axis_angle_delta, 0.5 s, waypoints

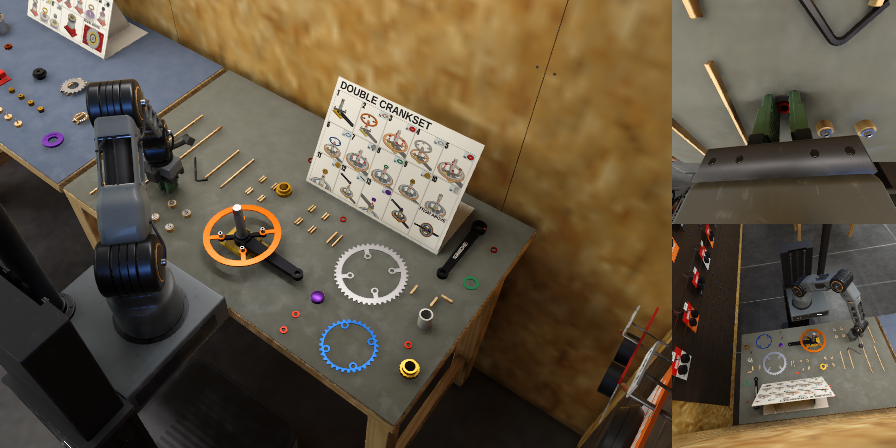R 402 320 12, 1 0 -100, 13 -99 0, 16. Base. Camera -281 -723 1273, 51 36 -78, 58 -82 0

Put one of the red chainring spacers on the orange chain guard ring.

position: 0.0 -0.1 2.0; rotation: -0.66 -0.75 -0.03 0.1; gripper: 0.0
base: 0.0 0.0 0.0
